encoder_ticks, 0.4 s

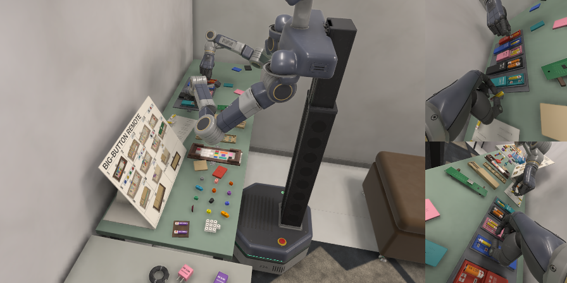R joints 63 56 -53 64 79 -108 -97, 462 -404 71, 0 0 -100, 0 100 0, 4, tips 18 33 107, 18 61 108, 6 44 74, -10 40 66, -21 39 60. L joints 15 55 -80 86 50 -51 5, 486 -131 64, 5 -10 -99, -46 88 -11, 0, tips 18 -35 106, 19 -56 108, 6 -45 65, -10 -42 57, -22 -41 52. Torso joints 576. Base. Camera 164 1177 915, 13 -76 -63, -98 -19 3
2768,2683,1443,2775,2951,822,947,4,18,33,107,18,61,108,6,44,74,-10,40,66,-21,39,60,2215,2672,1140,3022,2620,1467,2101,0,18,-35,106,19,-56,108,6,-45,65,-10,-42,57,-22,-41,52,576,0,0,2048

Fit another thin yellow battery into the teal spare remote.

2768,2684,1443,2775,2951,822,947,4,18,33,107,19,61,108,6,44,73,-10,40,66,-21,39,59,2145,2684,1163,2913,2844,1520,1792,0,18,-39,104,20,-52,106,6,-45,65,-10,-43,57,-22,-41,52,576,0,0,2048
